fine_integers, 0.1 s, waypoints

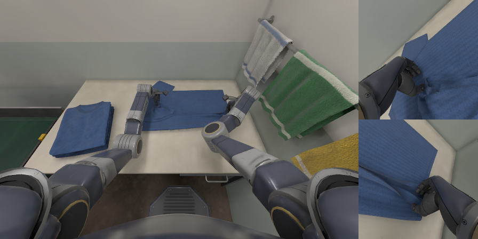R 596 -333 822, -27 2 -96, 96 -8 -27, 33, tips 15 23 124, 21 71 125, 4 72 125, -13 71 121, -28 73 109. L 710 157 827, 2 0 -100, -100 5 -2, 31, tips 15 -24 124, 21 -70 125, 4 -70 125, -12 -71 122, -28 -73 109. Base. Head 0 54. Camera 106 0 1453, 58 0 -81, 0 -100 0
59554,-33261,82163,-21586,-19879,2761,3347,1473,2339,12413,2074,7148,12482,410,7225,12508,-1254,7068,12132,-2757,7285,10916,71032,15718,82692,-21538,22721,-241,3137,1463,-2359,12421,2085,-6986,12501,388,-7006,12509,-1238,-7056,12159,-2779,-7280,10910,0,0,0,4,9495

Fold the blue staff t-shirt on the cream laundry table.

61442,-33243,81952,-21845,-20125,2282,1855,1578,3594,12114,2073,6548,12397,410,6932,12423,-1254,6668,12132,-2757,6885,10916,72353,15581,82837,-21133,22286,-1197,3172,1483,-2276,12412,2082,-6992,12499,391,-7013,12505,-1235,-7042,12157,-2772,-7299,10910,-55,-1,0,-114,9427
